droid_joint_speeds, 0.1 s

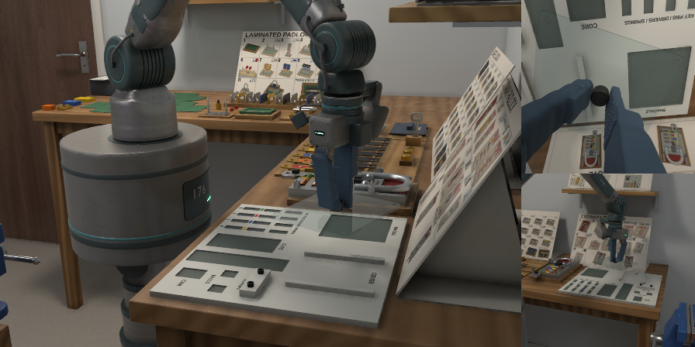R joints 30 41 89 1 49 -8, 559 -303 93, 0 1 -100, 37 93 1, 21. Torso joints 213. Base. Camera 748 -1232 423, -32 90 -29, 95 32 -3

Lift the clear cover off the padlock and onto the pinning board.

[0.25, 0.32, -0.58, -0.02, 0.25, -1.20, 1.00, 0.000, 0.000, 0.000, 0.00]
